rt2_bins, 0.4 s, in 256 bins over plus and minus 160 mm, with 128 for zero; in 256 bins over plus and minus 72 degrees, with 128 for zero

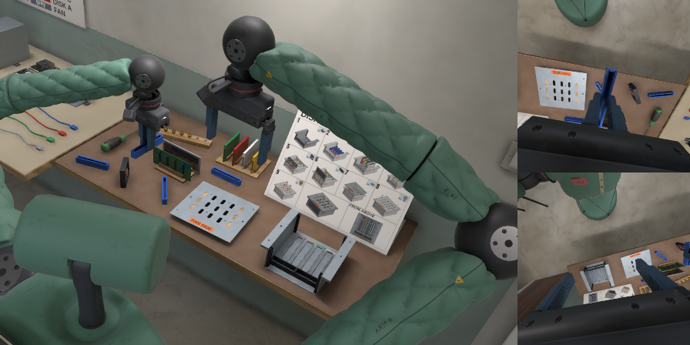R 425 2 484, 0 0 -100, 0 100 0, 110. L 554 359 243, 0 0 -100, -1 100 0, 14. Base. Camera -243 -410 1034, 70 37 -61, 55 -82 13

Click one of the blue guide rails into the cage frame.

0 128 128 128 128 128 128 0 126 112 145 128 128 128 254 128 128 128
